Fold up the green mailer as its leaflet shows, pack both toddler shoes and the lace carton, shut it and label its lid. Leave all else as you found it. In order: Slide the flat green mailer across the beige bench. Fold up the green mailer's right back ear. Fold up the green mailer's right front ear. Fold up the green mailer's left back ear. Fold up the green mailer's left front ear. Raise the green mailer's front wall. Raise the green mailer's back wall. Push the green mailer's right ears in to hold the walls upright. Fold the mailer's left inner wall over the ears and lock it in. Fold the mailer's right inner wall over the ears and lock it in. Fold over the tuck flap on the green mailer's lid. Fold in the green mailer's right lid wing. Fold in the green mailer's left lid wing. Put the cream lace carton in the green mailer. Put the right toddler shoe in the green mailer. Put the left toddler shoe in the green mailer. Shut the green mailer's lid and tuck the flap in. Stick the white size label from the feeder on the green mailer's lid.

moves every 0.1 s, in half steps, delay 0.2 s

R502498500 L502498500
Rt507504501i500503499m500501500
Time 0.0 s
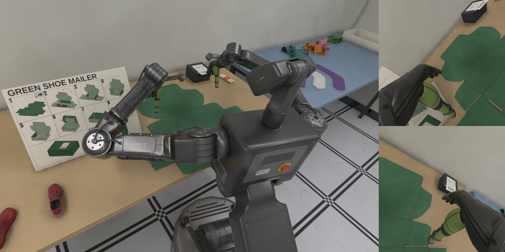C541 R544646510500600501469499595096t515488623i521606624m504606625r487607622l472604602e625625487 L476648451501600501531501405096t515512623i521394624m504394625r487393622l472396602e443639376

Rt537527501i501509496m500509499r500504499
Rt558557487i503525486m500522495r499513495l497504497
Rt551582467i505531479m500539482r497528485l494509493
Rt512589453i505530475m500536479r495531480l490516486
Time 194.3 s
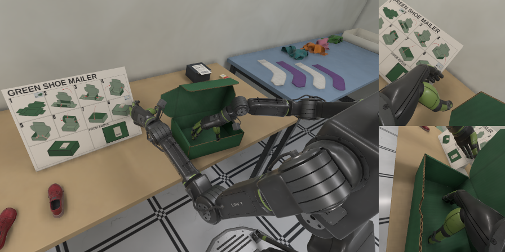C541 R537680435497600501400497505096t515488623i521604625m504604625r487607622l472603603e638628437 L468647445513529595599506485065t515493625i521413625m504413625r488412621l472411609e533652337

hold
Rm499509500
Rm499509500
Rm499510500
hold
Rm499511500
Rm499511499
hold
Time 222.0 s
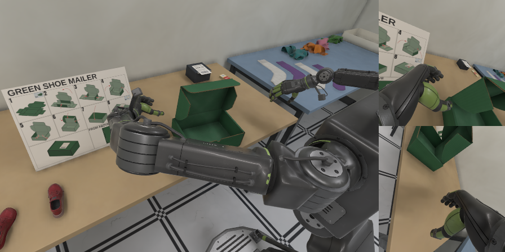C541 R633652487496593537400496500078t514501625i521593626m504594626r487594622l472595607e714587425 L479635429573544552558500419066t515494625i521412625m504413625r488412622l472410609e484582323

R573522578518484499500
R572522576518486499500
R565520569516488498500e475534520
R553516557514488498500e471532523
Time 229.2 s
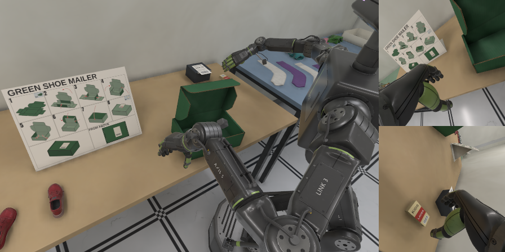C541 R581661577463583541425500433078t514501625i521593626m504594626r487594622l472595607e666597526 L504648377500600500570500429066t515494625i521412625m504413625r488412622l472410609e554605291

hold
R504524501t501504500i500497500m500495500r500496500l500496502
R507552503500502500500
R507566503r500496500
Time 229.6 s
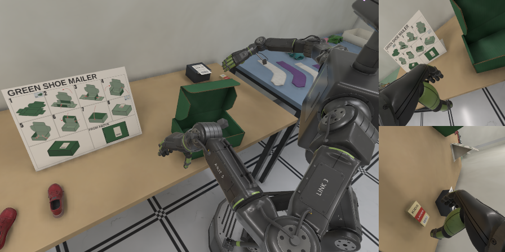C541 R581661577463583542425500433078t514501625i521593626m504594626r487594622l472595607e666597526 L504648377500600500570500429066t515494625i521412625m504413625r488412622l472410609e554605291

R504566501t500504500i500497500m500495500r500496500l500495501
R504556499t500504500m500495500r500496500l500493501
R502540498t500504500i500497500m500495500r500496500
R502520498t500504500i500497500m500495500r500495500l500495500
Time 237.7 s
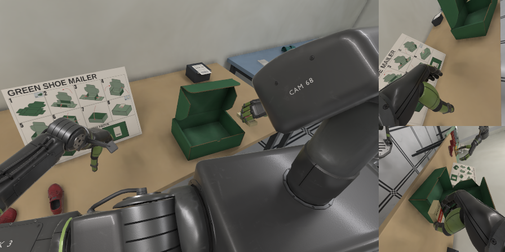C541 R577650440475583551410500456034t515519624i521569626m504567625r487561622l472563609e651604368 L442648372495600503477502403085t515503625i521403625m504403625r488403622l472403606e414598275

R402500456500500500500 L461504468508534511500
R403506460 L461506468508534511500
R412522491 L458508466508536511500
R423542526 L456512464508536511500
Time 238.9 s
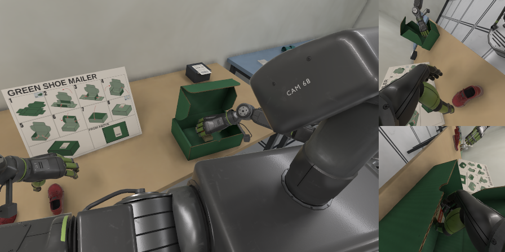C541 R535677439476583550410500457034t515519624i521569626m504567625r487561622l472563609e623620379 L412657352483594530415502447086t515504625i521403625m504403625r488402622l472403606e415577263

hold
hold
hold
hold
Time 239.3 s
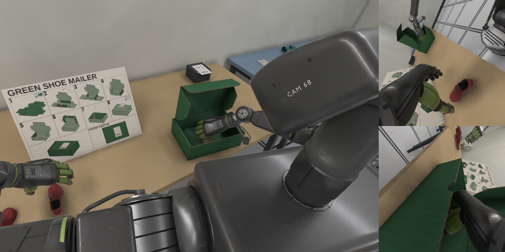C541 R535678439476582551410500457034t515519624i521569626m504566625r487561622l472563609e622621379 L409658350483593533412501453086t515504625i521403625m504403625r488402622l472403606e414578263

L504496501
L506496501
hold
hold
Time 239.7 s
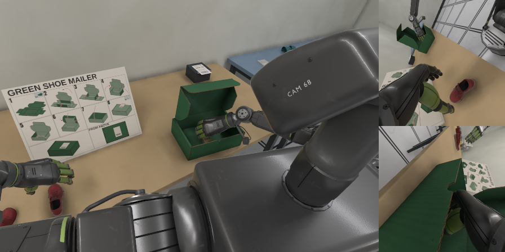C541 R535678439475582551410500457034t515519624i521569626m504566625r487561622l472563609e622621379 L410658350483593533412500453086t515504625i521403625m504403625r488402622l472403606e414578263

hold
Rt500505499i500495499 L497524496500498502500t500496500i500505500m500505500r500504500l500504502
Rt500501500i500499500m500499500 L495552495500494502500
Rt500498500i500502500m500502500r500502500l500502500 L497568494t500496500i500505500m500505500r500504500l500504502
R504502499t500496500i500505500m500505500r500505500l500505500 L499568496500498500500t500496500i500505500m500505500r500504500l500504502
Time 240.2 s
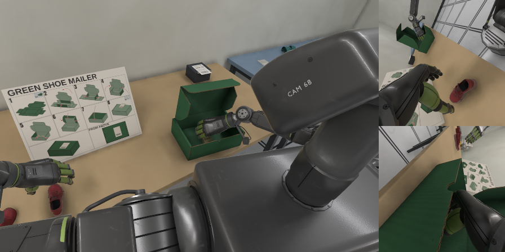C541 R535678439475582551410500457034t515519624i521569626m504566625r487561622l472563609e622621379 L409660350482593533412500452084t515503625i521404625m504404625r488403622l472403606e414579264

R504500499t500491499i500513499m500513500r500514500l501513500 L502558498t500496500i500505500m500505500r500504500l500504501
R504494497t500487499i500515499m500520500r500520500l499520500 L504542497t500496500i500505500m500505500r500504500l500505501
R502470498t500494500i500513499m500515500l500517500 L504520497t500496500i500505500m500505500r500504500l500506500
R503444495i500505500m501507501r500511500 Lt500496500i500505500m500505500r500505500l500506500
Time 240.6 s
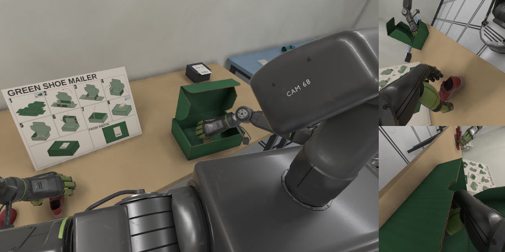C541 R535679439476583551410500457044t515514624i521574626m504571625r487567622l472569609e622622379 L409675350482593532413500450072t515497625i521411625m504411625r488409622l472410609e414587267

R507420491t500503500i500500501l501504500 Lt500496500i500505500m500505500l500505500
R517410481t500502500i500498500m500499500 Lt500496500i500505500m500505500r500505500l500506500
R539416466m500499500l500501500e559454491 Lt500496500i500505500m500505500r500505500l500506500
R564432454 Lt500496500i500505500m500505500r500505500l500505500
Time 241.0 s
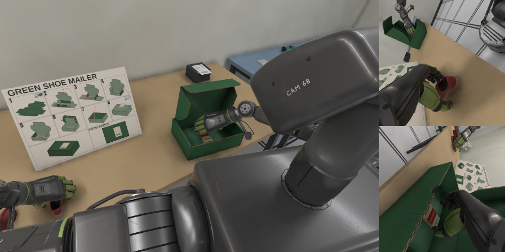C541 R536669438476583551410500457063t515508624i521586625m504585625r487584622l472586609e626617380 L409678349482593532413500450061t515493625i521417625m504417625r488414622l473417609e414589267

R586450465 Lt500496500i500505500m500505500r500505500l500505500
R599466489 Lt500496500i500505500m500505500r500505500l500506500
R604482516 Lt500496500i500505500m500505500r500505500
R602494535 Lt500495500i500505500m500505500r499505500l500505500
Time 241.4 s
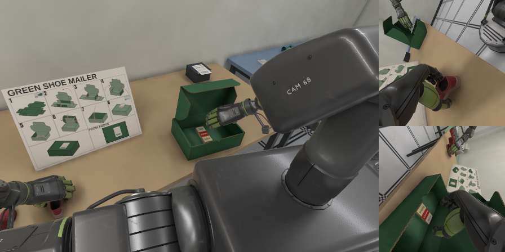C541 R548654431476583551410501457060t515509624i521584625m504585625r487585622l472587609e641608375 L409678349482593532413500450050t515488625i521423625m504423625r488420622l473424609e414589267

R602498543 Lt500495500i500505500m500505500r499505500l500505500
R602496543498502500500 Lt500495500i500505500m500505500r500505500l500505500
R601492537496508501500e522482484 Lt500495500i500505500m500505500r500506500l500505500
R591488524492516501500 Lt500495500i500505500m500505500r500506500l500505500
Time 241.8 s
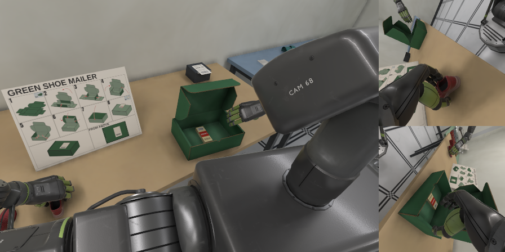C541 R570651437476583551410500457060t515509624i521584625m504585625r487585622l472587609e650605368 L409678349482593532413500450039t515483625i521429625m504429625r487426622l473430609e414589267

R557482505488526502500 Lt500494500i500505500m500505500r500506500l500505500
R524478486486532502500 Lt500499500i500501500m500505500r500506500l500505500
R502478475484534504500 Lt500496499i500502499m500501499r500507500l500501500
R496478472484536504500 Lt501491498i500504499m500501499
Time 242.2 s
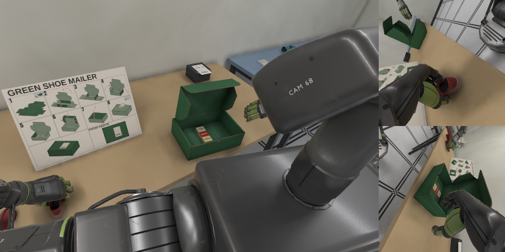C541 R588649442480585548405496468060t515509624i521584625m504585625r487585622l472587609e655602364 L409678350481593532413500450030t515479625i521434626m504434626r487433622l473436609e414589267

R494478473484536504500
R494476473484534504500 Lt501491498i500505499m500502499l500501500
R494476473484534504500 Lt500491498i500506498m500503499r501503499
R496478472483534505500 Lt500490498i500507498r501504499
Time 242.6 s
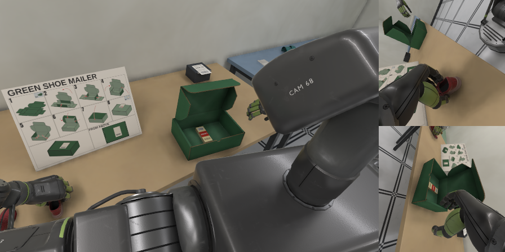C541 R588645437490590542401492494060t515509624i521584625m504584625r487585622l472587609e660597360 L409678349481593532413500450027t515477624i521435626m504435625r487438622l473438609e414589267

R496478472483534505500 Lt501489498m500503499
R496478472484534504500 Lt501488497
R496478472484536504500 Lt501486497i500507498m500503499r500503499
R496478472483536505500 Lt501486497i500508498
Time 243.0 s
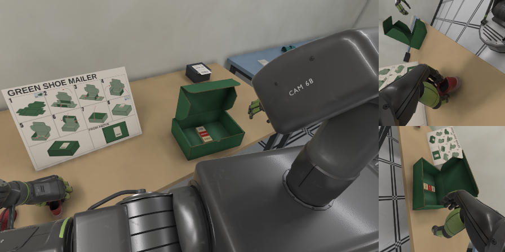C541 R587641431496595532403489520060t515509624i521584625m504585625r487585622l472587609e663593357 L409678349481593532413500450025t515476624i521436625m504436625r488439622l473439609e414589267

R496478472483536505500 Lm500503499r500504499
R496478474484534504500
R496478474484534504500 Lt500487497i500509498m500503499l500501500
R496478474483534505500
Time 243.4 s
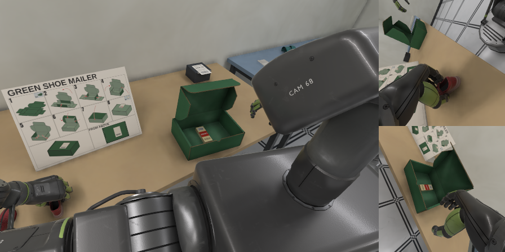C541 R586636425501598521412491547060t515509624i521584625m504585625r487585622l472587609e664591354 L409678349481593532413500450023t516474624i521436625m504437625r487440622l473439609e414589267

R496480474483536505500
R496480474484534504500
R498482476486530502500
R499484480488526502500
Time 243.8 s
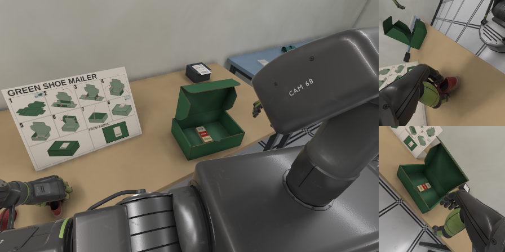C541 R586632419501600509427495569060t515509624i521584625m504585625r487585622l472587609e665590354 L409678349481593532413500450021t516474624i521437625m504438624r487441622l473440609e414589267

R500490488492516501500 Lt500487497i499509497m500503499r500503499l499501500
hold
hold
hold
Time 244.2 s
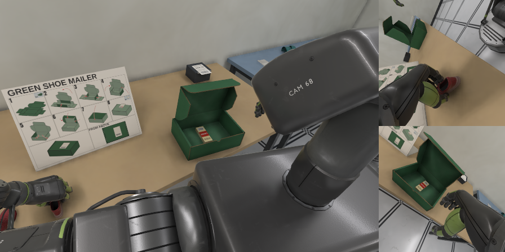C541 R585629415501600500442500581060t515509624i521584625m504585625r487585622l472587609e664589355 L409678349482593532413500450020t515473624i521438625m504438624r487441622l473440609e414589267

hold
hold
hold
hold
R504500499 L500462500
